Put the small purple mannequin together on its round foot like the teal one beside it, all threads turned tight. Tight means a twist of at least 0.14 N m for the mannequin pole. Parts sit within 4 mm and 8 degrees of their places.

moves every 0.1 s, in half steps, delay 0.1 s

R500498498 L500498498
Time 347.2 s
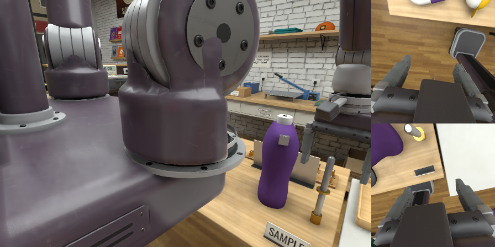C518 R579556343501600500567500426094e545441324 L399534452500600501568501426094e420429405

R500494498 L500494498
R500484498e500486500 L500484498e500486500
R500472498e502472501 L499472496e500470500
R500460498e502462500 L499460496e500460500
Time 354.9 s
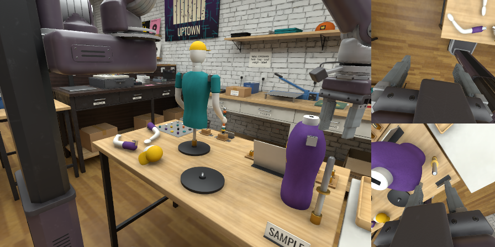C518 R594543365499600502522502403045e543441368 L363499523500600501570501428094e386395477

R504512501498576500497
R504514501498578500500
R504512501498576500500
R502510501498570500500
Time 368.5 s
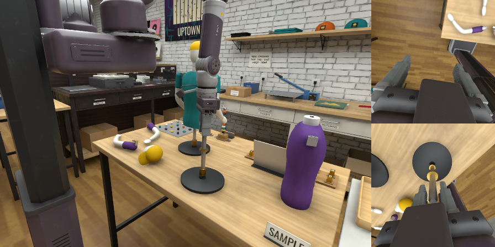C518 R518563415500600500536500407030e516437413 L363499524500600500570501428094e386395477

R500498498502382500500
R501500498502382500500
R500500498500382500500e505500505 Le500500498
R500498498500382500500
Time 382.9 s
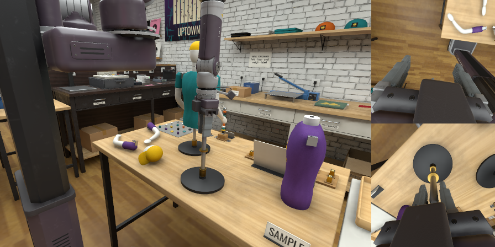C518 R518564415499600500458500591015e512438410 L363499524500600500570501428094e386396477

hold
R501498498500510500500
R501498498500552500500
R501498498500594500500e515498509 Le500502500
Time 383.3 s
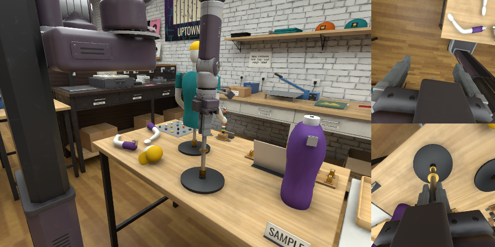C518 R518564415499600500472500596015e513438410 L363499524500600500570501428094e386396477

R501498498500614500500
R501498496498618499500
R501498496498618499500e509500510 Le500502500
R500498494498620500500
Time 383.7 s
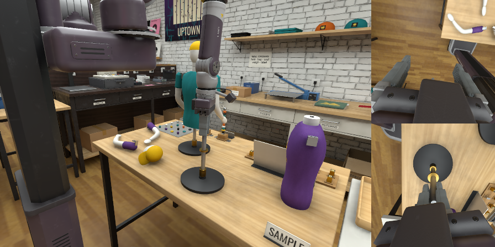C518 R518564416500600501555499583015e516438413 L363499524500600500570500428094e386396476

R500498494498620500500
R500498494498620500500
R500498492498618500500
R498498492496618501500
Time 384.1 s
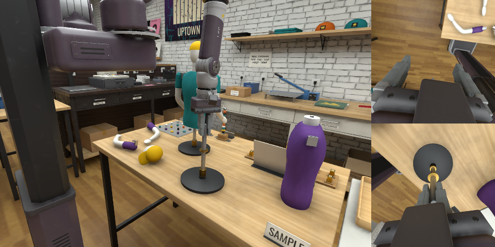C518 R518564416500600501600499509015e517438414 L363499524500600500570500428094e386396476

R498498492496618501500
R498498492498620500500
R496498493498618500500
R496498493498618500500
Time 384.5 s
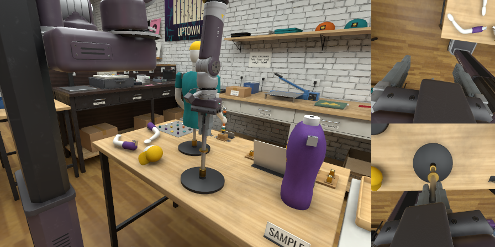C518 R518564416500600500569500428015e516438414 L363499524500600500570501428094e386396476

R496498493498620500500
R494498493498620500500e500500502 Le500502500
R494498493498618500500
R494500493499620502500
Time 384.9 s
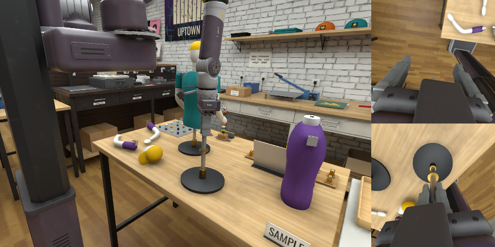C518 R518565415500600500487501401015e516438413 L364499524500600500570500428094e386396476

R495500495497620503500
R495500495496618501500
R495498495496618501500
R495498497496618501500e505500505 Le500502500
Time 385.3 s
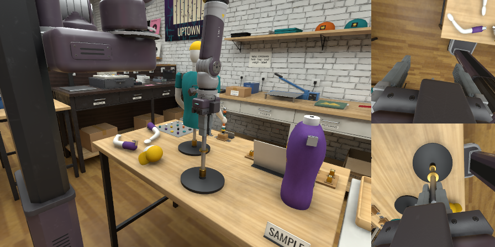C518 R518565415500600500414500448015e516438413 L363499524500600500570501428094e386396476

R495500497499618502500
R496498499499618502500
R498498499497618503500
R498498499499610502500
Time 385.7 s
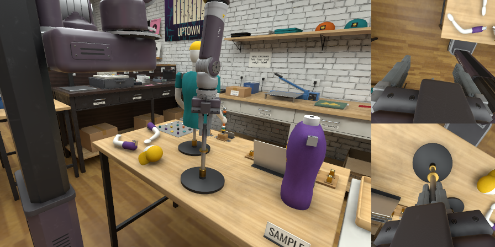C518 R518565415500600501406500534016e518438415 L363499523500600501570501428094e386396476

R498498499499570502500
hold
hold
R500498498500500502500
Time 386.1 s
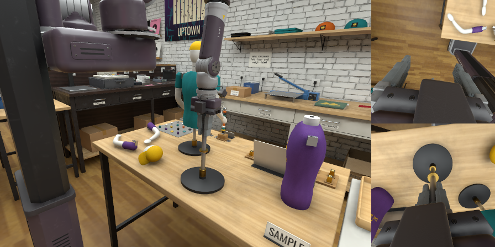C518 R518565415500600500421500561015e518438415 L363499524500600500570501428094e386396476

R500498498500500502515
hold
hold
hold
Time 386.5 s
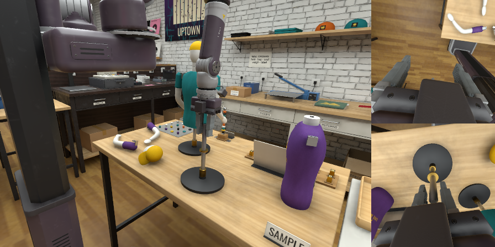C518 R518564415499600500421499562030e519438415 L363499524500600500570501428094e386396476

R499500496500492500500
R499500496500450500500
R500500498502406501500
R500500498502388501500
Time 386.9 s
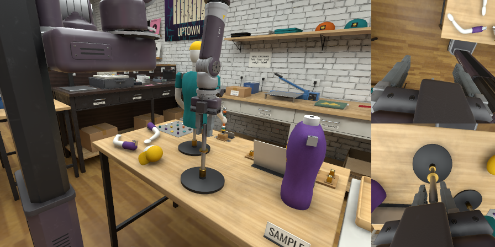C518 R518565415499600500404499529030e518438415 L363499524500600500570501428094e386396476

R499498496502384500500
R500498498502382500500
R500500498500384500500
R501500498500384502500
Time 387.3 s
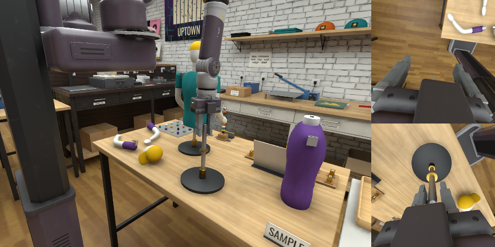C518 R518565415500600500417499445030e516438414 L363499524500600500570501428094e386396476

R501498496500384502500
R501498496502384501500
R500498498502384500500e500500500
R500500498502382500500
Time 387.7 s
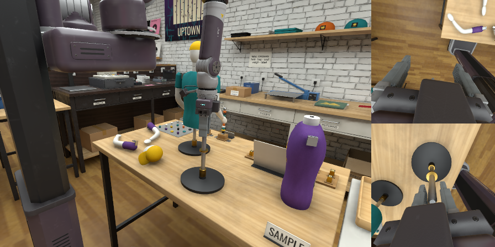C518 R518565415500600500490500400030e516438413 L363499524500600500570501428094e386396476

R500500498500382500500
R501500498500384502500
R500498498500392502469
R500498498502432500500
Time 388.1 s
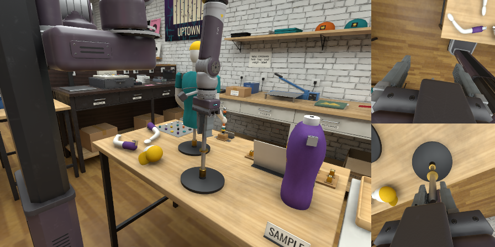C518 R518565415500600499569500428029e516438414 L363499524500600500570500428094e386396476

R500500498502476500500
hold
R500500498500508500500
R500500498500550500500
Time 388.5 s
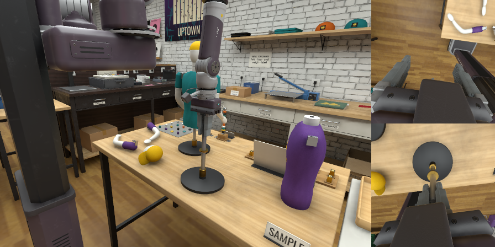C518 R518565415500600500575500434015e516438414 L363499524500600500570501428094e386396476

R499500496500594500500
R501500498498612500500
R501500496498616499500
R501500496498618499500
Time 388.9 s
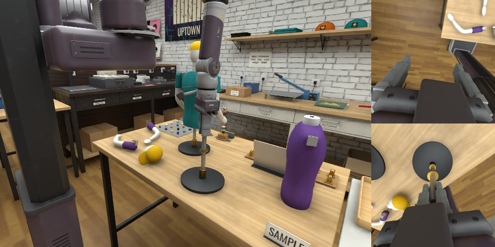C518 R518565415500600500508500400015e516438413 L363499524500600500570500428094e386396476

R501500496498618499500e499500502 Le500502500
R500500494498618500500
R500500494496618501500
R500500494496618501500
